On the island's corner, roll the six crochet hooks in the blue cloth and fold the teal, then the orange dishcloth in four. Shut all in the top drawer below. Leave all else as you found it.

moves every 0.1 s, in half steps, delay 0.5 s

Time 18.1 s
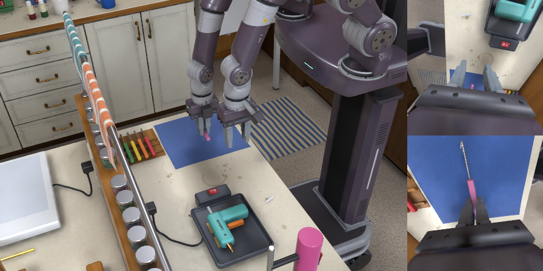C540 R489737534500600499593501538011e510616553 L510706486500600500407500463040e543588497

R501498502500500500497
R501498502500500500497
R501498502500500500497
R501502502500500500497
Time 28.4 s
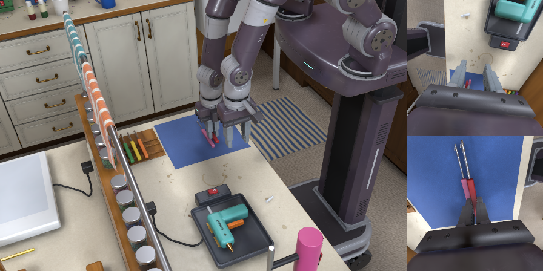C540 R494741535500600500593500538011e511618552 L510706486500600500407500463040e543588497

R501498502
hold
hold
hold
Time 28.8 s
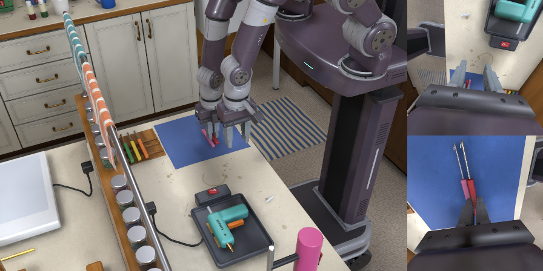C540 R494742535500600500593500538011e511620552 L510706486500600500407500463040e543588497

hold
hold
R501498502500500500510
R501498502500500500504
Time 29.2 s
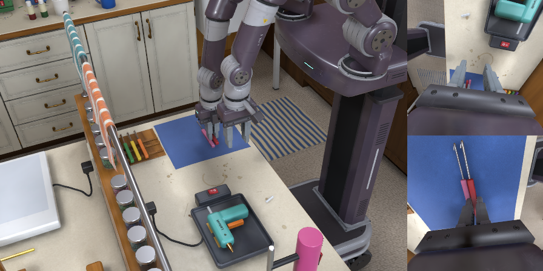C540 R494743535500600500593500538011e511620552 L510706486500600500407500463040e543588497

hold
hold
hold
hold
hold
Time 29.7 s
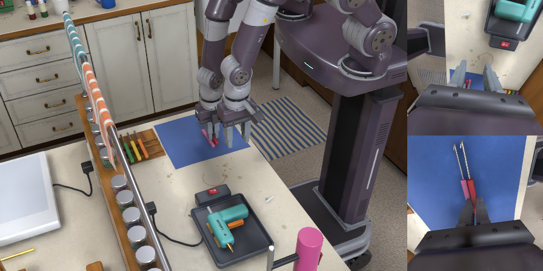C540 R494743535500600500593500538021e511620552 L510706486500600500407500463040e543588497

hold
hold
R500500500
hold
hold
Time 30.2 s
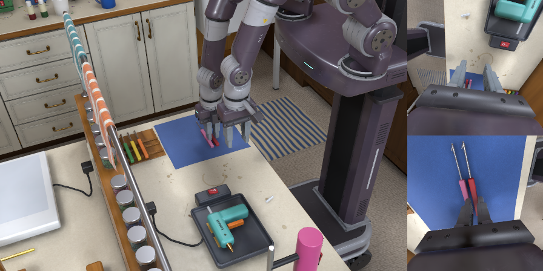C540 R494743535500600500593500538015e511620552 L510706486500600500407500463040e543588497

hold
R501490502
R504480502
R504476502
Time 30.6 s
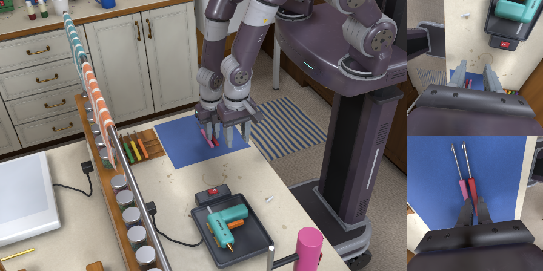C540 R494743535500600500593500538015e511620552 L510706486500600500407500463040e543588497

R498476501
R488476497498500501500
R475476494498500504500
R457478491
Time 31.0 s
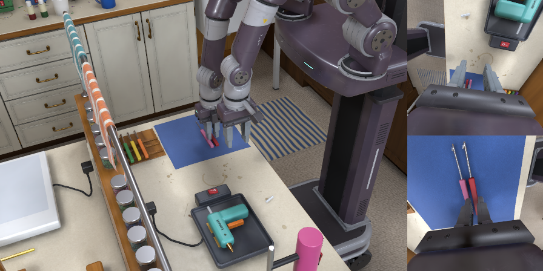C540 R494741535500600500593500538015e511618552 L510706486500600500407500463040e543588497

R442480488498500504500
R433482484498500504500
R431488484499502506500
R424494482498500507500
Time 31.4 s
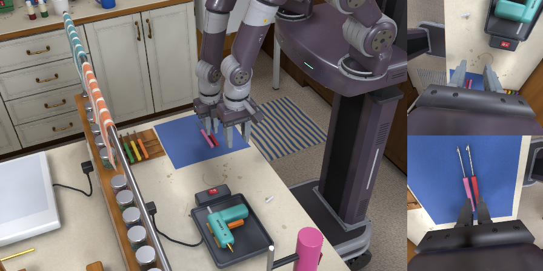C540 R492736534498600499593502538015e511614553 L510706486500600500407500463040e543588497

R418498481496500508500
R413500480496500508500
R407502480498500510500
R407504480496500511500
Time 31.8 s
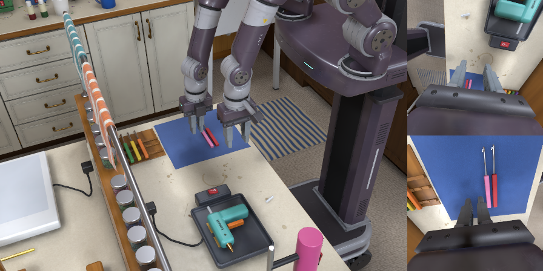C540 R478733531496600498593504537015e508616556 L510706486500600500407500463040e543588497

R414504482496500511500
R428506484495500509500
R443508487496500508500
R463510492
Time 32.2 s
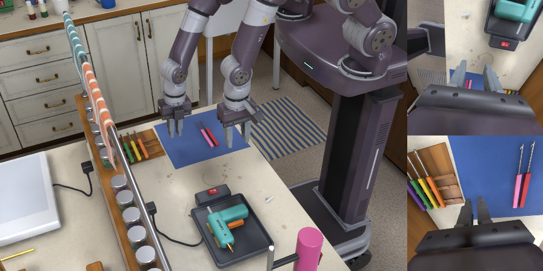C540 R459733526491600496592510537015e502625557 L510706486500600500407500463040e543588497

R477512493
R486518496
R492520499500500503500
R497512500
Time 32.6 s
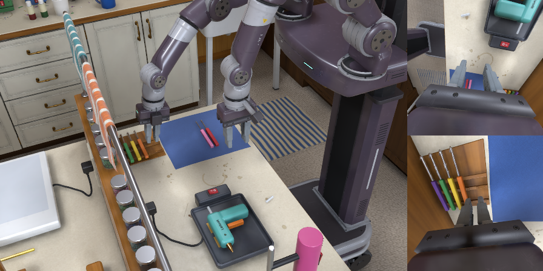C540 R443734522486599494592516537015e498639559 L510706486500600500407500463040e543588497

hold
hold
hold
R503498503
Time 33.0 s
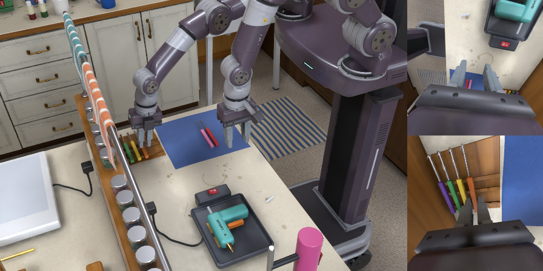C540 R439738521485599494591517537015e498648559 L510706486500600500407500463040e543588497

hold
R501502502
R501506502
R501508502
R501508502
R501508502
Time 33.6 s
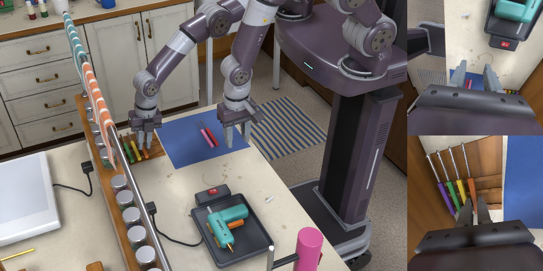C540 R438739521484598494591517537015e498649559 L510706486500600500407500463040e543588497

R503508503
hold
hold
hold
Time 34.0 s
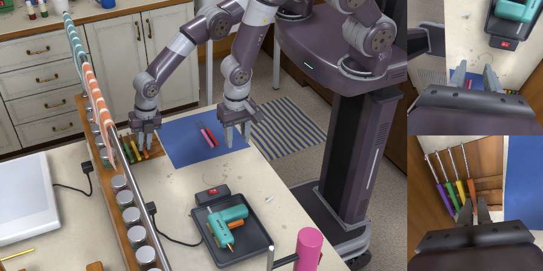C540 R438740521484598494591517537015e499653559 L510706486500600500407500463040e543588497

R501500502498500501495
hold
R503502503500500500496
hold
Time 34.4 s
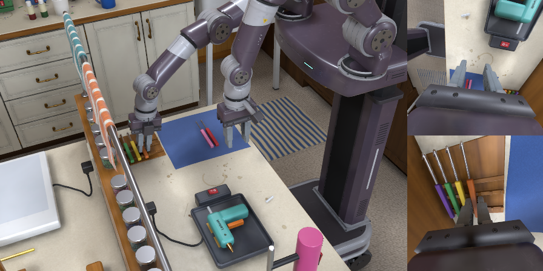C540 R438742521484598494591517537015e499655560 L510706486500600500407500463040e543588497

R504502502500500500496
hold
hold
R505494503
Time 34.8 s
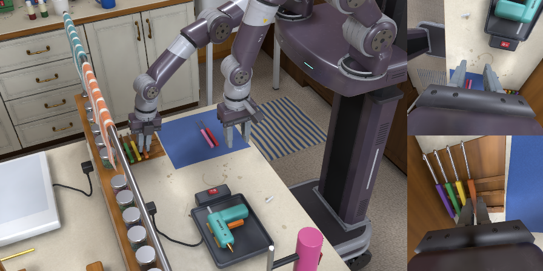C540 R438742521483598493591518537012e499654560 L510706486500600500407500463040e543588497

R507486505
R507480505502500499500
R511476504
R522476505500500497500
R533474509502500496500
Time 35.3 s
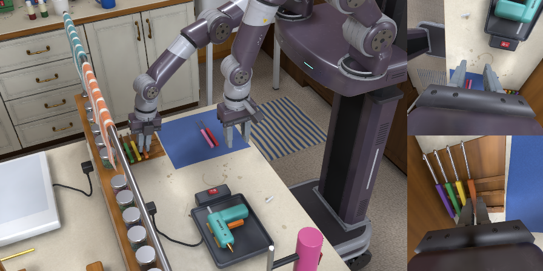C540 R438741521484598493591518537011e499653560 L510706486500600500407500463040e543588497

R550476514502500496500
R559480516501500494500
R568488517502500493500
R575496520504500492500
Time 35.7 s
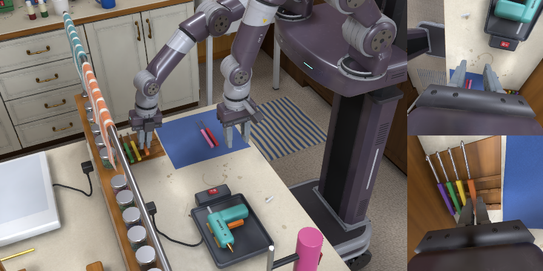C540 R439738521484599494591517537011e498648559 L510706486500600500407500463040e543588497

R583500520504500492500
R589500521504500492500
R593502523504500492500
R594504522502500490500
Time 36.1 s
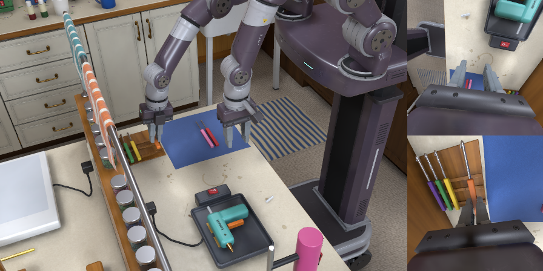C540 R452734525488599495592514537011e500630558 L510706486500600500407501463040e543588497

R589504521502500490500
R580504520504500492500
R571504518504500492500
R558504515502500493500
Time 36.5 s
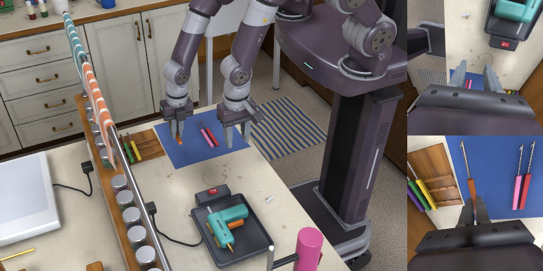C540 R470734529492600497592508537011e506620556 L510706486500600500407501463040e543588497

R544506513501500494500
R533508509500500497500
R527512509
R525516508
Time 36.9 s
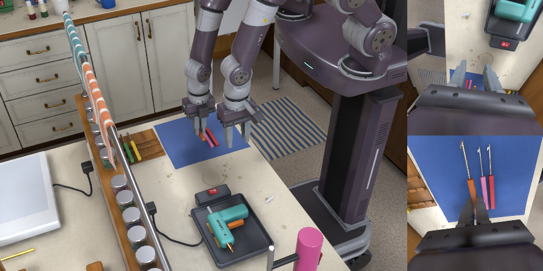C540 R487735534498600499593502537011e510615554 L510706486500600500407500463040e543588497

R519516508
R512516506
R507510502
hold
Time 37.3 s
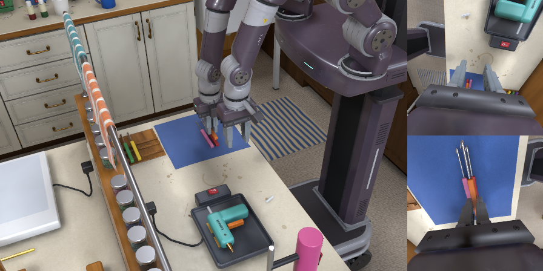C540 R495737536500600500593500537011e512615553 L510706486500600500407500463040e543588497

hold
hold
R500500503
R500504503
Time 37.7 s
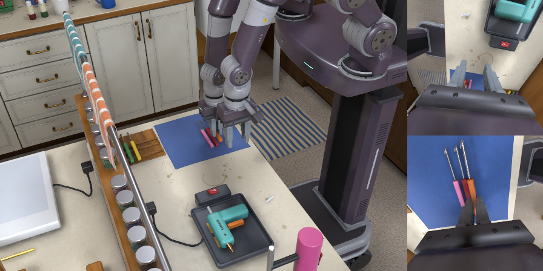C540 R498741537501600500593499537011e513618552 L510706486500600500407500463040e543588497

R500506500
R500506500
R501504502
hold
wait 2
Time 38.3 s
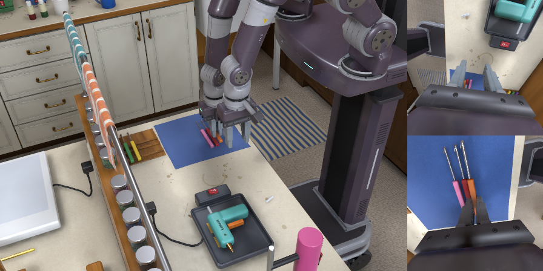C540 R497742537500600500593500537011e512618552 L510706486500600500407500463040e543588497

R501498502498498501510
R501496502498498501504
R501496502500500500500
hold
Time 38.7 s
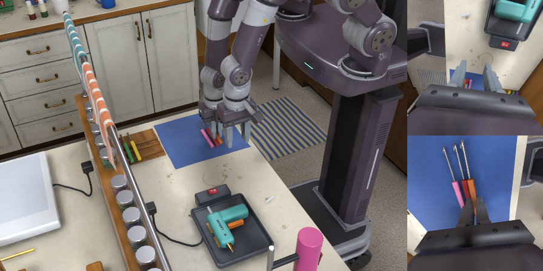C540 R497743537500600500593500537011e512619552 L510706486500600500407500463040e543588497

hold
hold
hold
R503490500
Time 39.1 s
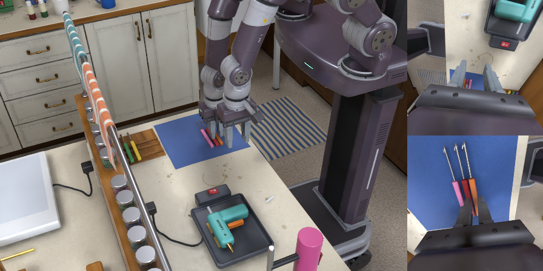C540 R497742537500600499592500538015e512619552 L510706486500600500407500463040e543588497

R504480502
R503476503500502500500
R498478501
R485478497500500503500
R470478491499500506500
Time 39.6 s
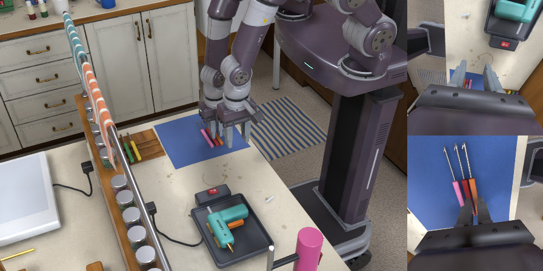C540 R497742537500600500593500538015e513618552 L510706486500600500407500463040e543588497

R449478487498500507500
R432478483496500508500
R421482481498500510500
R417488480498500510500
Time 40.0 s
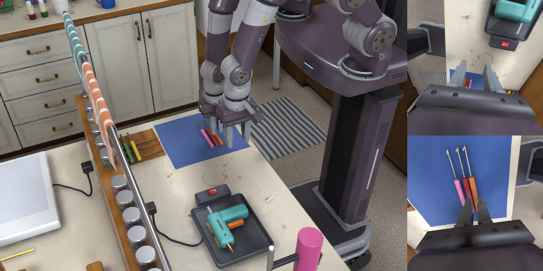C540 R496737536499600500593501537015e513614553 L510706486500600500407500463040e543588497

R413494478496500511500
R409498476494500512500
R399500476494500515500
R395502474494500515500
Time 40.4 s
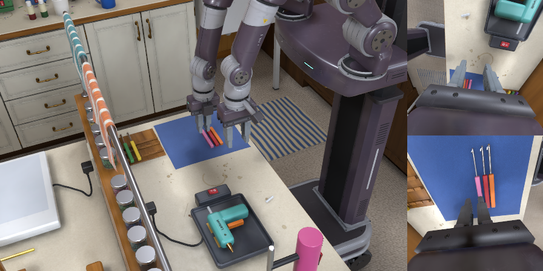C540 R482733532494600498593507537015e510614555 L510706486500600500407500463040e543588497

R395504474494500515500
R402506476494500515500
R418506481494500515500
R436506484494500515500
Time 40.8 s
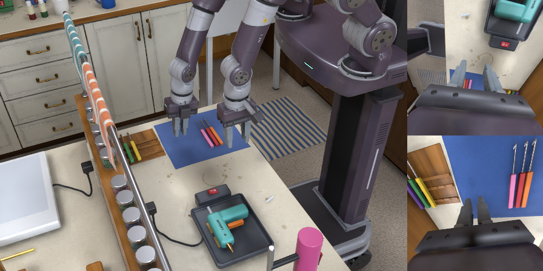C540 R462732527486599495592515537015e505621557 L510706486500600500407500463040e543588497

R456508489
R473514491
R483518495
R490520498
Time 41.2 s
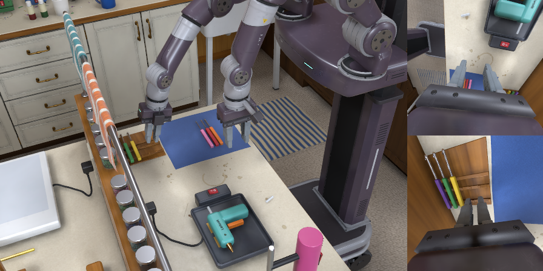C540 R441734521477597491590525536015e500635558 L510706486500600500407500463040e543588497

hold
R500502500
hold
hold
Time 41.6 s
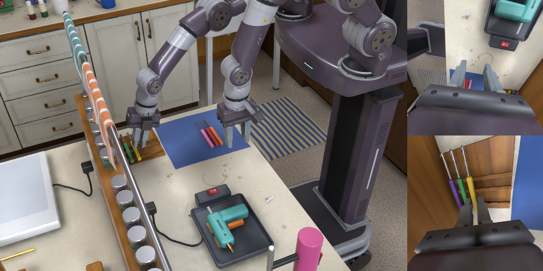C540 R434737519474596490589528536015e498646559 L510706486500600500407500463040e543588497

R504498502
hold
R497500500502500496500
R498502501504500489500
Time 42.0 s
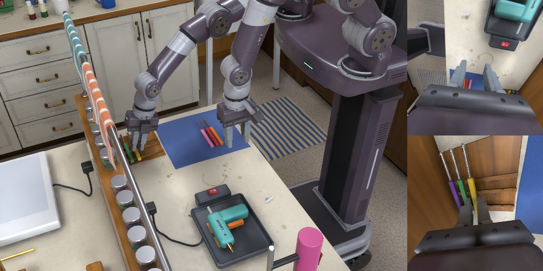C540 R433739519473596489589529536015e499649559 L510706486500600500407500463040e543588497

R507502505504500489500e516600513
Re512556508
hold
hold
hold
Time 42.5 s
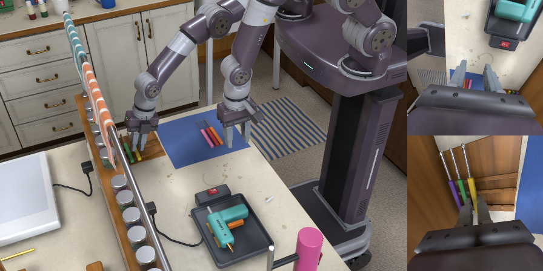C540 R433739519474596490589528536015e499652559 L510706486500600500407500463040e543588497

R504498502
hold
hold
R505498503
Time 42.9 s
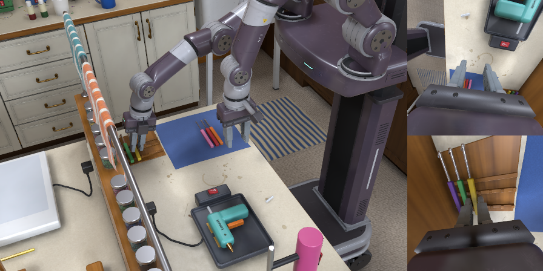C540 R433739519479597492590523536015e501665561 L510706486500600500407500463040e543588497

hold
R505498503
Re497494500
hold
hold
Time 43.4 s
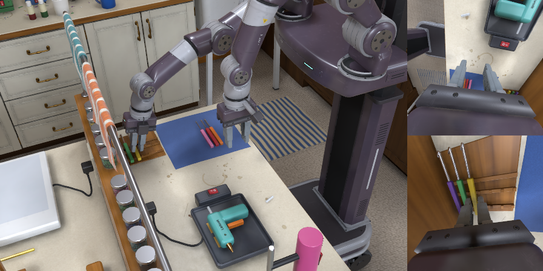C540 R433739519479597492590523536015e501664561 L510706486500600500407500463040e543588497

hold
hold
R504498502e497492500
R504502502498500501500e495474497
